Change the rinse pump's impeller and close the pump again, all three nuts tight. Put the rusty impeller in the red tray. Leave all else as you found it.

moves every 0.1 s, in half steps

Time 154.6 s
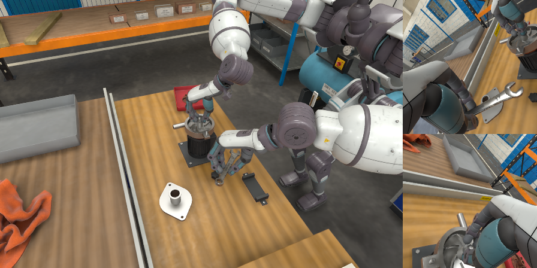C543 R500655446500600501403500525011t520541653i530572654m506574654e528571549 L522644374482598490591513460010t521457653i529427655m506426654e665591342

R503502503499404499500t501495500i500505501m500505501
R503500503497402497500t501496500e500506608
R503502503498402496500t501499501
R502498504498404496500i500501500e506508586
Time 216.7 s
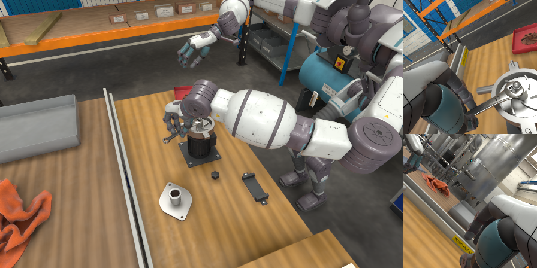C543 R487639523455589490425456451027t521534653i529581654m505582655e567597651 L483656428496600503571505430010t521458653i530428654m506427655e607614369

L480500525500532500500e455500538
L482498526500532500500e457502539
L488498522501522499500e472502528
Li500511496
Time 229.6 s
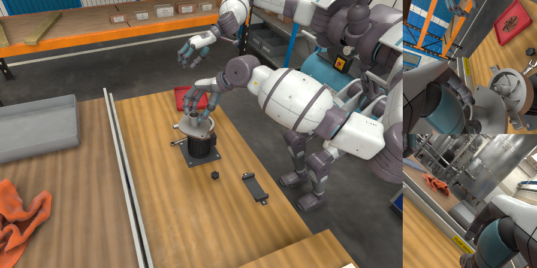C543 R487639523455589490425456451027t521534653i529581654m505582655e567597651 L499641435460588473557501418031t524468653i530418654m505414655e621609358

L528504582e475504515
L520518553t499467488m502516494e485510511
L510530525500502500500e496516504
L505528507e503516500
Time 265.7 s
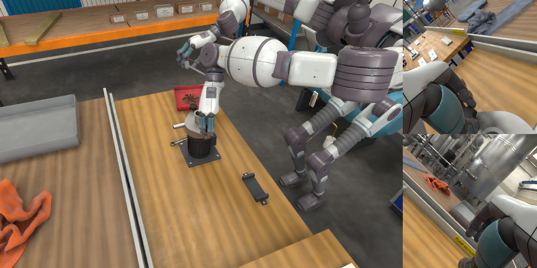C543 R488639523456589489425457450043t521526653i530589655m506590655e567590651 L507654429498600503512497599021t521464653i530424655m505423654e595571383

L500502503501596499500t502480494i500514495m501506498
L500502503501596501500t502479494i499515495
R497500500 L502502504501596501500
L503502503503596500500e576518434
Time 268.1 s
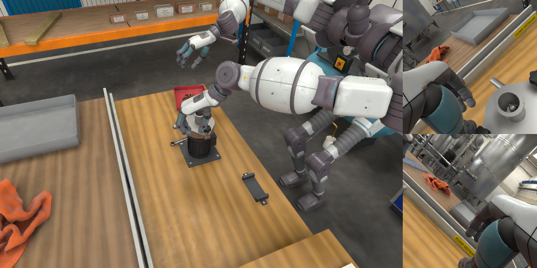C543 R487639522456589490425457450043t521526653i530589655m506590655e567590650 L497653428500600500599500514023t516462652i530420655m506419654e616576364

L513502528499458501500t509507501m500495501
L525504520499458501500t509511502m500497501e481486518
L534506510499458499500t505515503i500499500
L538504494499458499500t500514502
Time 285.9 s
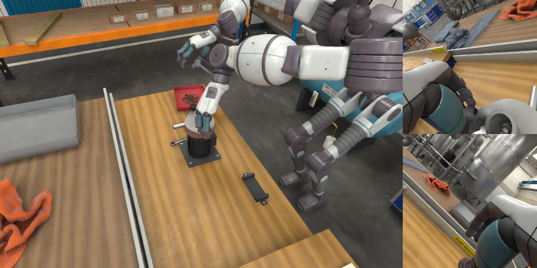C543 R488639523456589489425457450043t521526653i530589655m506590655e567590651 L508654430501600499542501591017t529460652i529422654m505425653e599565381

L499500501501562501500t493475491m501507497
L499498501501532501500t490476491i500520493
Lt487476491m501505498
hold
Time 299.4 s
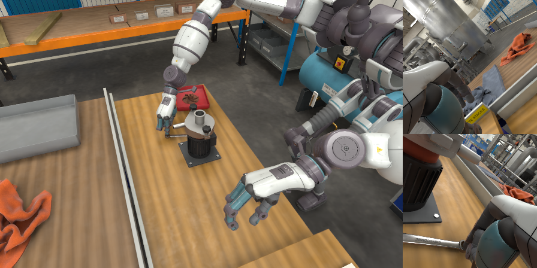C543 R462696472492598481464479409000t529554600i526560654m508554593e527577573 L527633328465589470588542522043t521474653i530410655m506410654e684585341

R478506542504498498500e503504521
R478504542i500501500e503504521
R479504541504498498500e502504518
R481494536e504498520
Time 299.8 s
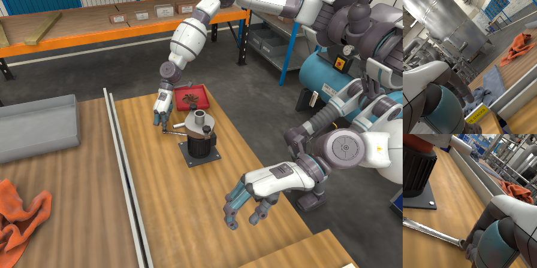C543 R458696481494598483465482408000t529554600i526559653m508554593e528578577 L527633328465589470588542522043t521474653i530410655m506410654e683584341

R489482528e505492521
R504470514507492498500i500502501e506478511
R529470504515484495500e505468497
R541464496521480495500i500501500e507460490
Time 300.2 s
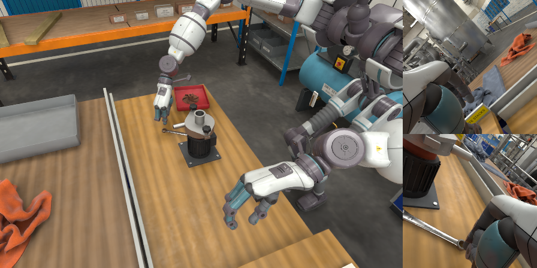C543 R460691484496599489472489405000t529554600i526561654m508554593e529574580 L527632328465589470588542522043t521474653i530410655m506410654e683584341

R550476499522478493500e506464484
R540482501519482493500e505470483
R521490500511490497500e502482489
hold
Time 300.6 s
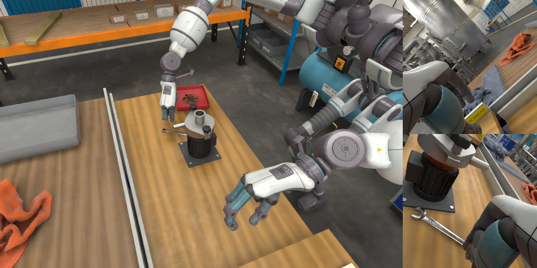C543 R467688484500600500482500402000t529554600i526559653m508554593e530568577 L527633328465589470588542522043t521474653i530410655m506410654e684584341

R500500500
hold
Rt500501501i499504501
Rt500501513i498518504
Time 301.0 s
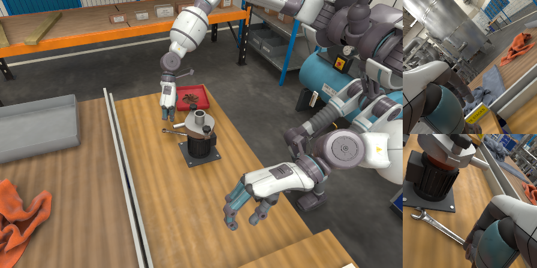C543 R467688484500600500482500402000t529554601i526560654m508554593e530568577 L527633328465589470588542522043t521474653i530410655m506410654e683584341

Rt497485541i496536505
Rt493453552i496558501
Rt493439537i497557496
Rt496450513
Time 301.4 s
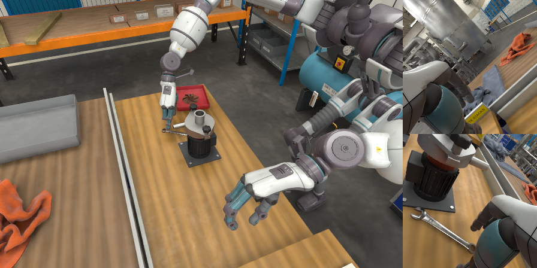C543 R467688484500600500482500402061t522505654i522619656m508554593e530568577 L527633328465589470588542522043t521474653i530410655m506410654e683584341

Rt498472499
Rt499488498
hold
Rt500503501i500499500
R504502496t500508501i500495501
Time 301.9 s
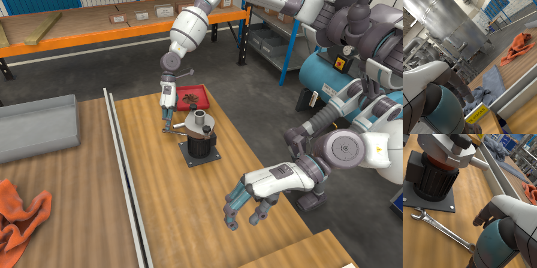C543 R467688484500600500482500402083t521487652i522627654m508554593e530568577 L527633328465589470588542522043t521474653i530410655m506410654e684584341

R511506491t500511501i500493501e499506501
R514510488t500511500i500493499e499508501
R514510488t500510500i500495499e497508497
R515508486t500510500i500496498e497508497
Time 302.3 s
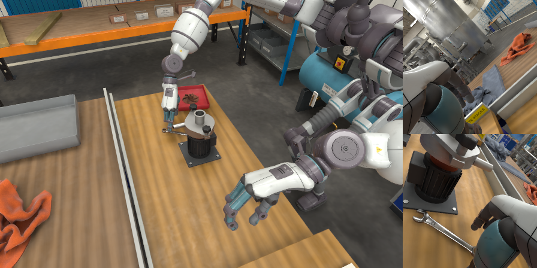C543 R469689482500600500481500402062t521501653i522613656m508554593e530569577 L527633328465589470588542522043t521474653i530410655m506410654e684584341

R516508488500502500500t500511500i500495499e497506497
R515510489t500510496i499493499e499504499
R512508487t501510490i500491496e497508497
R515510486t502510485i501490490e499508501
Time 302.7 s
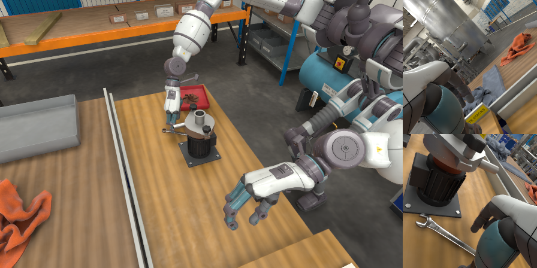C543 R472691479500600500481500402044t522515650i521605654m508554593e529570577 L527633328465589470588542522043t521474653i530410655m506410654e684584341

R515510486t502507486i502490485e499506499
R514508488500502500500t502506489i503491485e497506495
R515510489t501507494i502491490
R514508488t500509497i502491496
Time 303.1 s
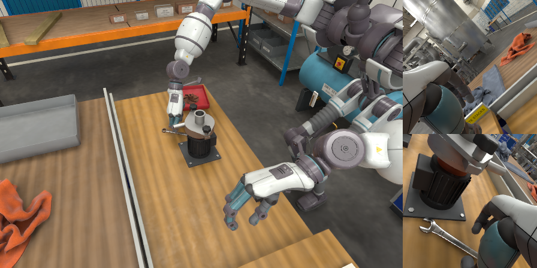C543 R476693477500600500480500402028t524524634i525591636m508554593e529571576 L527633328465589470588542522043t521474653i530410655m506410654e683584341

R515508486t500510499i501490499e497508495
R515510486i501495500e497510497
R515510486t500504500i500496500e498506496
R509504490t500499500e498502493
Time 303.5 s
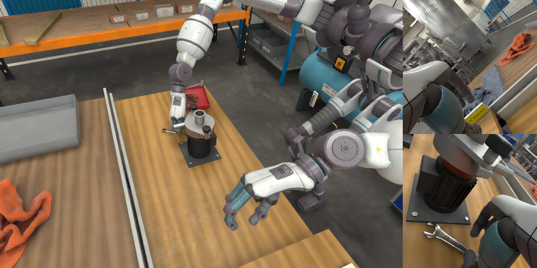C543 R478695474500600500480500402014t524534633i526583635m508554593e528572575 L527633328465589470588542522043t521474653i530410655m506410654e684584341

Rt500499500e499504499
Rt500498500
Rt500503499i501495499m500500498
R500502500500502500500t500502500i500499500m501500500
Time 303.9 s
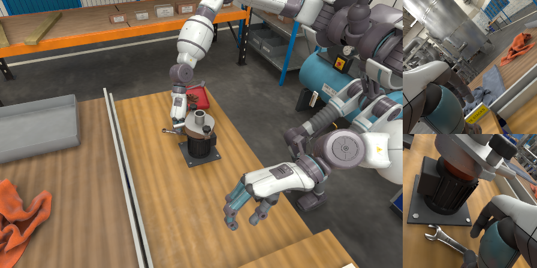C543 R479695473500600500480500402014t524533633i526581635m508554593e528572575 L527633328465589470588542522043t521474653i530410655m506410654e684584341

Ri500501500
R500506500m500500501
R497522500i500501500
R496538499
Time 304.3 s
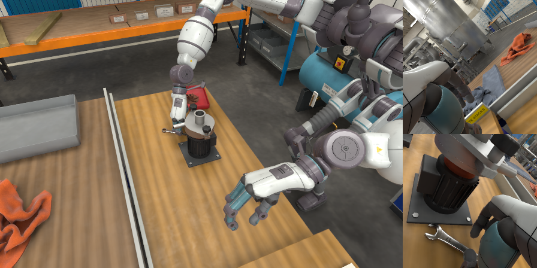C543 R479696473500600500479500402012t524535633i526581635m509554593e528573574 L527633328465589470588542522043t521474653i530410655m506410654e683584341

R497542497
R499534499
R500520500
hold
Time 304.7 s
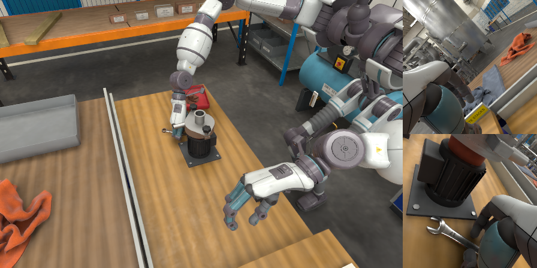C543 R478703473500600500479500402012t524535633i526580634m508554593e527578573 L527633328465589470588542522043t521474653i530410655m506410654e683584341

hold
hold
Rt500502500i500499501
Rt500505500i500497501
hold
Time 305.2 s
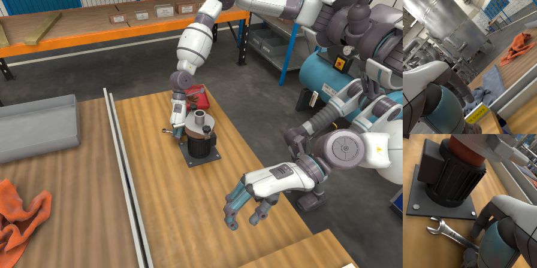C543 R478703473500600500479500402010t524537633i526580634m508554593e527579573 L527633328465589470588542522043t521474653i530410655m506410654e684584341

Ri500496501
Rt500497500i500496501
Ri500496501
Ri500496501
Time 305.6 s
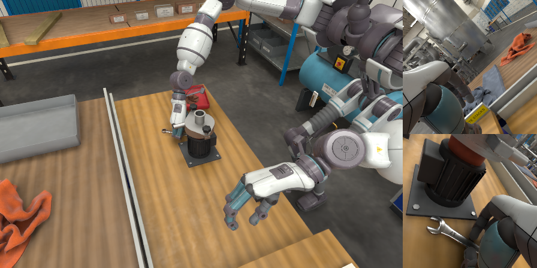C543 R478703473500600500479500402007t524537633i527575634m508554593e527579573 L527633328465589470588542522043t521474653i530410655m506410654e684584341

Ri500496501
Ri500496501
Ri500496501
Ri500496501
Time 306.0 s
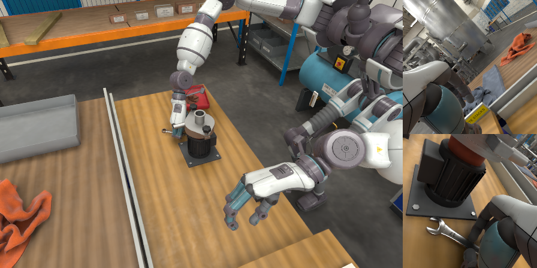C543 R478703473500600500479500402006t524536633i527570635m508554593e527579573 L527633328465589470588542522043t521474653i530410655m506410654e684584341

Ri500496501
Ri500496501
Rt500503499i500499499m500500499
Rt500505499i500499499m500500497
Rm500499496
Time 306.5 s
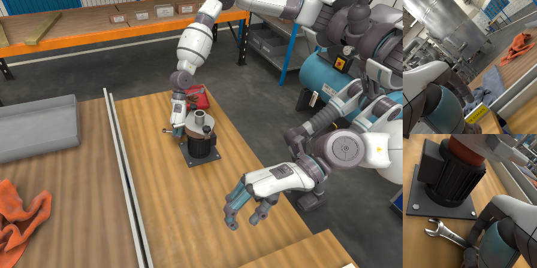C543 R478703473500600500479500402004t524536633i528567635m508554593e527579573 L527633328465589470588542522043t521474653i530410655m506410654e683584341

Rt500505499i500497499m500500496
Rm500500496
Rm500500497
Rm500500497
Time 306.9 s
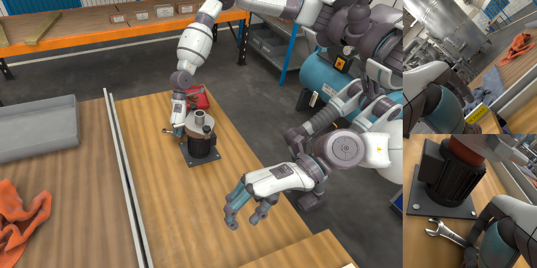C543 R478703473500600500479500402003t524538633i528568635m508554587e527578573 L527633328465589470588542522043t521474653i530410655m506410654e683584341

hold
R501504501
R500498503
R499490504
R499484504
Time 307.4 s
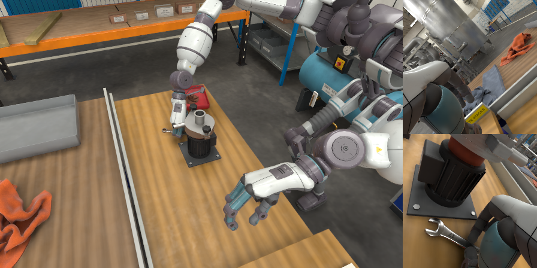C543 R478703473500600500479500402002t524539633i527568635m509554585e527578573 L527633328465589470588542522043t521474653i530410655m506410654e684584341

R499480504t501504499i501495498m500501499
R500480503
R499482501t501506498i501494498m500501498
Rt501507497m500501497
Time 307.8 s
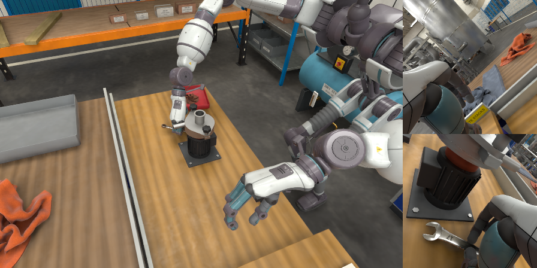C543 R478699474500600500479500402002t524538634i528566635m509555584e528575574 L527633328465589470588542522043t521474653i530410655m506410654e684584341

hold
Rt501509497i501495498m500500497
hold
hold
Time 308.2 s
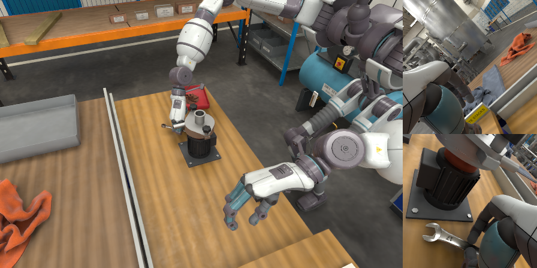C543 R478699474500600500479500402002t524538634i528566635m509555581e528575574 L527633328465589470588542522043t521474653i530410655m506410654e684584341

R501492501m500501498
R501484501500498500500
R505480507500494500500
R509484514499488499500e503514538
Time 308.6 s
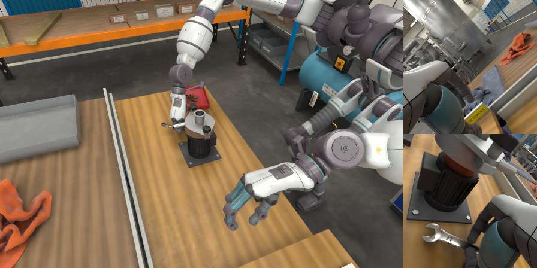C543 R478696475500600500481500402002t524539635i528566635m509556578e528573576 L527633328465589470588542522043t521474653i530410655m506410654e684584341

R514490523499480499500e503532554
R516494527500476500500e503544559
R517492529500476500500e504544558
R520494529501476499500e507540549
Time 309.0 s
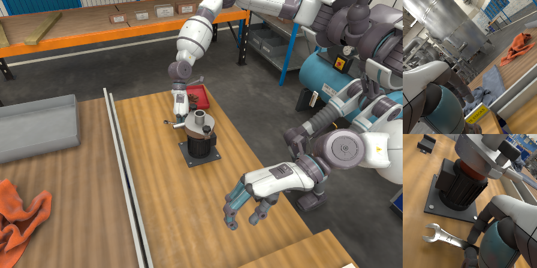C543 R482694480500600500496500400002t524539635i528566635m509556578e529581587 L527633328465589470588542522043t521474653i530410655m506410654e684585341

R518492527501476499500e506528538
R517492523500478497500e506518527
R511496515499486499500
hold
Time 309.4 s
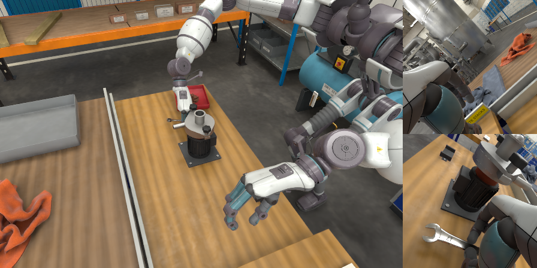C543 R485693485500600500511500401002t523539635i528566635m509556578e530585593 L527632328465589470588542522043t521474653i530410655m506410654e684584341

hold
R500500497501500499500
hold
hold
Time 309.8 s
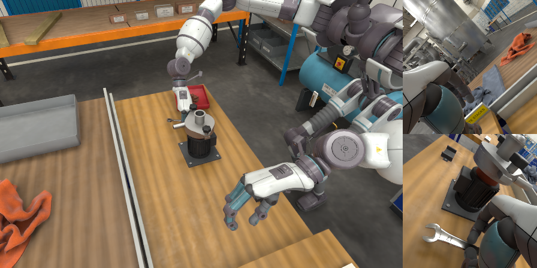C543 R485693485500600500512500401002t524539635i528566635m509556578e530585593 L527633328465589470588542522043t521474653i530410655m506410654e683584341

hold
hold
R499500501t502508495
hold
hold
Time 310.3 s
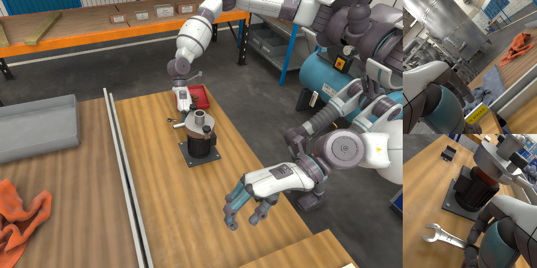C543 R485693485500600500511500401002t524539635i528566635m509556578e530585593 L527633328465589470588542522043t521474653i530410655m506410654e683584341

hold
R516490512500474500500
R531482522500450500500
R537476528500438500500
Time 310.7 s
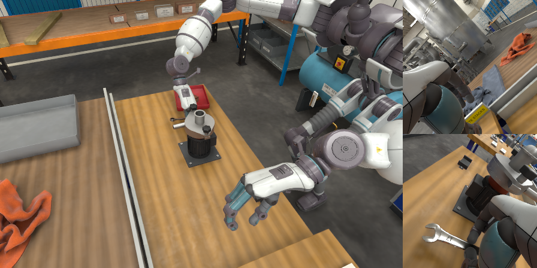C543 R489691488500600500534500406002t524538634i528566635m509556578e530588595 L527633328465589470588542522043t521474653i530410655m506410654e683584341

R540474525501434499500
R542476522501434499500
R543478518501434499500
R548478516503434497500
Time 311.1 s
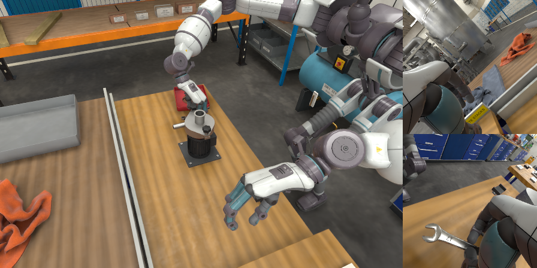C543 R498686492499600499573500432002t524538634i528566635m509556578e530590594 L527633328465589470588542522043t521474653i530410655m506410654e683584341

R553476510503434497500e491490468
R558476501503436497500e491482462
R561478495501436499500e491482459
R562480488501436499500t503509495i501496498
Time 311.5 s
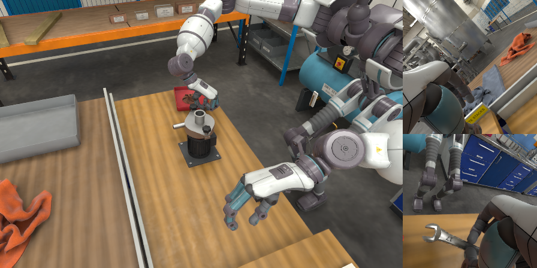C543 R510682493499600499596500471002t524538634i528566635m509556578e529587588 L527633328465589470588542522043t521474653i530410655m506410654e683584341

R561480483501438499500
R558484474503446500500
R555486460503454500500
R548490444501470499500
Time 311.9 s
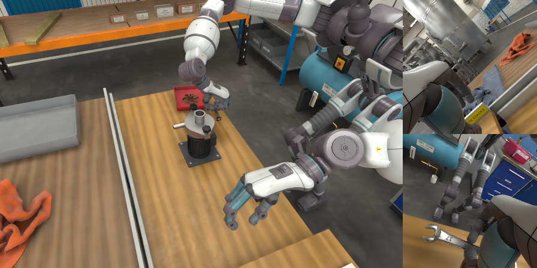C543 R522679486499600499600501508002t525539634i528567636m509556578e527585578 L527633328465589470588542522043t521474653i530410655m506410654e683584341

R542494433501486499500e492492431
R534498426501494499500
R531498423501494499500
R531500423500494500500
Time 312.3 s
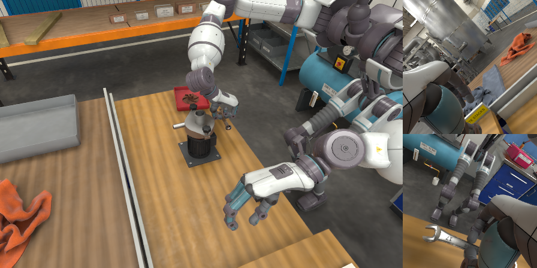C543 R529678471500600501599500514002t525539634i528567636m509556578e525585563 L527633328465589470588542522043t521474653i530410655m506410654e683584341

R530500422500496500500
R531500423500496500500
R530500422499494501500e505504426
R530498422499494501500e507502426
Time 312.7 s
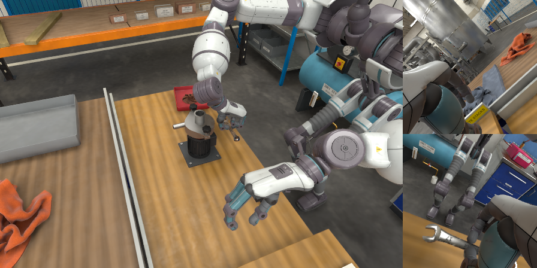C543 R535678454500600501598500517002t525539634i528567636m509556578e526586547 L527633328465589470588542522043t521474653i530410655m506410654e683584341

R530498422500494500500e510504426
R531502423499494499500e512508427
R531502423497494500500
R529504423499494501500
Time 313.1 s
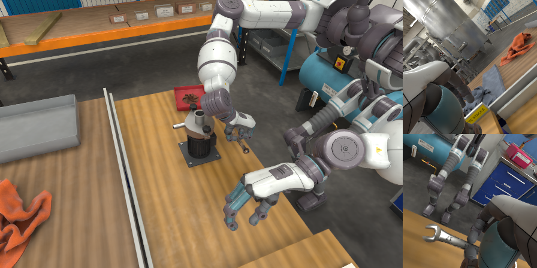C543 R542679438500600500598500522002t525539634i528567636m509556578e528588531 L527633328466589470588542522043t521474653i530410655m506410654e684585341

R529508423
R527512428500496506500
R525514434502496510500
R525518436502498513500
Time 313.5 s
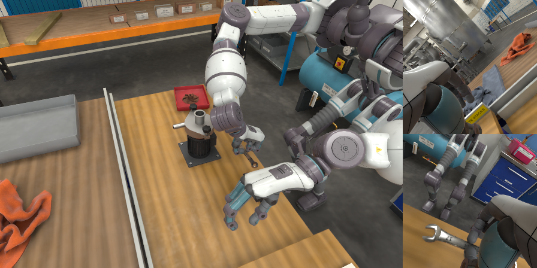C543 R547682423496600502597503524002t525539634i528567636m509556578e533591515 L527633328465589470588542522043t521474653i530410655m506410654e683585341

R524522438502498513500
R524522438501498511500e528522439
R524524438502498513500e527546446
R524524438502498513500e528562448
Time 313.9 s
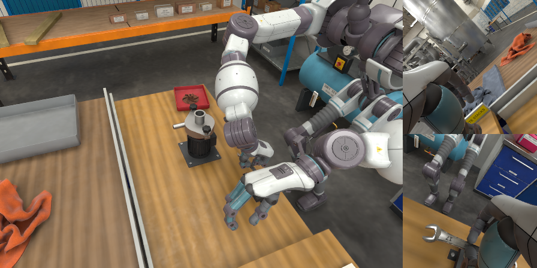C543 R552687410488599504596511526002t525539634i528567636m509556578e539596502 L527633328465589470588542522043t521474653i530410655m506410654e683584341

R522526439502498513500e531564447
R518522444501498511500e532554453
R519518452502498510500e532544459
R511508472
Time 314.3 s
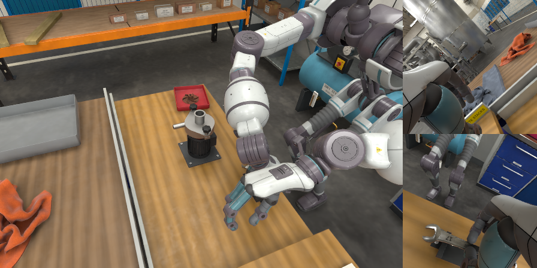C543 R555691399481598506595516527002t525539634i528567636m509556578e546608491 L527633328465589470588542522043t521474653i530410655m506410654e684584341

hold
hold
R499500501
R500502500499500501500
